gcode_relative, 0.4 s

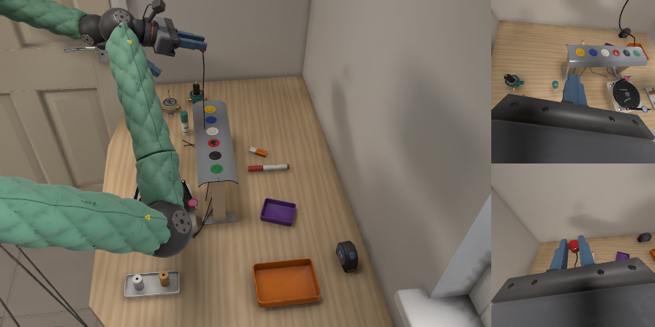R 758 159 452, 91 -21 -35, -22 -97 0, 20. L 683 335 282, 64 -50 -59, -61 -79 0, 0. Base. Camera 341 -825 1078, 35 61 -71, 88 -48 1

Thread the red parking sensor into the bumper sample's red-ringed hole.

T1 G91 G1 X-0.2 Y1.4 Z0.4 A0.0 B0.0 C0.0 S0.0
